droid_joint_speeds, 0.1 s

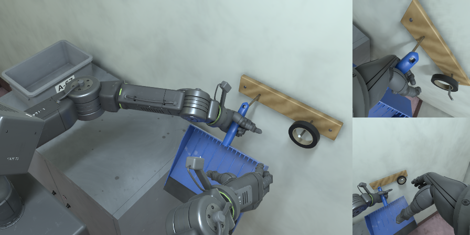R joints 45 131 -10 143 95 -40 116, 383 -272 419, 57 55 -61, 71 -70 3, 81, tips 13 -10 103, 18 89 104, 3 90 105, -11 90 102, -24 88 86. L joints 89 2 -83 69 58 -51 155, 642 -191 258, 29 -92 -27, -64 -39 67, 0, tips 12 -12 104, 16 -23 86, 8 -19 65, -7 -25 57, -14 -18 61. Torso joints 777. Camera 9 -438 986, 53 44 -73, 64 -77 0

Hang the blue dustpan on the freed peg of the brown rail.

[0.00, 0.00, 0.00, 0.00, 0.00, 0.00, 0.00, 0.00, 0.000, 0.000, 0.000, 0.000, 0.000, 0.000, 0.000, 0.000, 0.000, 0.000, 0.000, 0.000, 0.000, 0.000, 0.000, -0.03, -0.01, 0.00, -0.06, 0.00, 0.04, -0.05, 1.00, 0.000, 0.000, 0.000, 0.000, 0.000, 0.000, 0.000, 0.000, 0.000, 0.000, 0.000, 0.000, 0.000, 0.000, 0.000, 0.000]
